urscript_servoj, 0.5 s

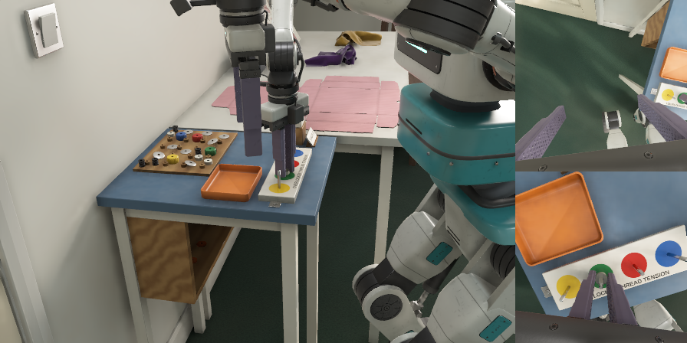R joints 109 33 -122 118 -85 64 -53, 377 -133 33, -1 0 -100, -74 -67 1, 20. L joints 118 33 -99 87 -67 98 -126, 481 166 257, 0 0 -100, 0 -100 0, 128. Torso joints 281. Base. Camera 544 917 561, -9 -89 -45, -99 12 -4
servoj([1.8977, 0.5740, -2.1264, 2.0548, -1.4816, 1.1220, -0.9193]) # right
rq_move(215) # right
servoj([2.0508, 0.5785, -1.7195, 1.5207, -1.1762, 1.7089, -2.2016]) # left
rq_move(0) # left
set_torso([0.281])
set_base([0.000, 0.000, 0.0000])

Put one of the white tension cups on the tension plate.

servoj([1.8918, 0.5730, -2.1296, 2.0538, -1.4904, 1.1171, -0.9157]) # right
rq_move(187) # right
set_base([0.000, 0.000, -0.0001])
